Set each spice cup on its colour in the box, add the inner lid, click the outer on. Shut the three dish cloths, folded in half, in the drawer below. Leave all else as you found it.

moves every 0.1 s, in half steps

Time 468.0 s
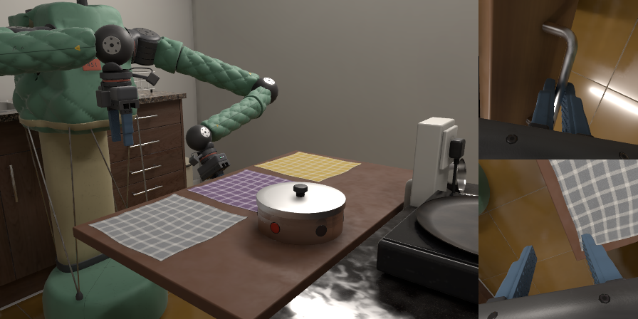C515 R430552477500600500565500424055e304503460 L486616559544582462438558553009e522543687

L485496514
L479496519503502500500
L475496523504502502500
L468496530504502504500
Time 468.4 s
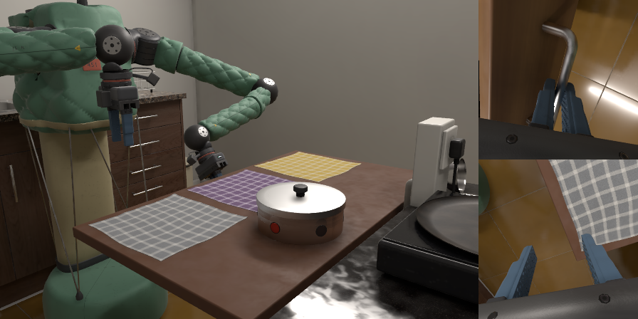C515 R430552477500600500565500424055e304503460 L484616561543582463438557553009e522543688

L462496535505502506500
L459496538507502505500
L459496538507502505500
L457496539507502505500e501498504
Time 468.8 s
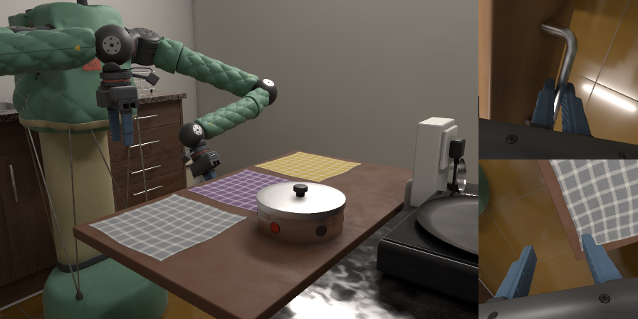C515 R430552477500600500565500424055e304503460 L477616567540584465436554555009e522544691

L460496540507502505500
L460496540507502505500
L460496540507502505500
L460496540
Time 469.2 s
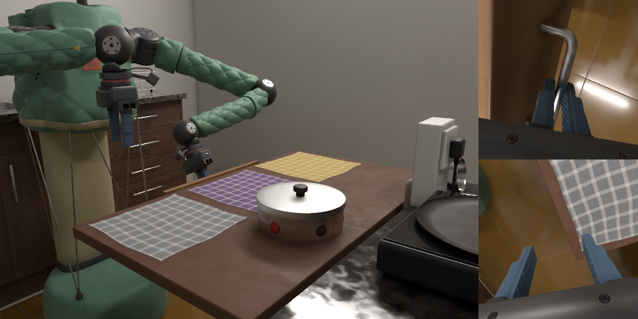C515 R429552477500600500565500424055e304503460 L470616574538587467434550556009e521545692

L459496541507502505500
L460496540507502505500
L460496540507502505500e500502503
L460496540507502505500e501500501
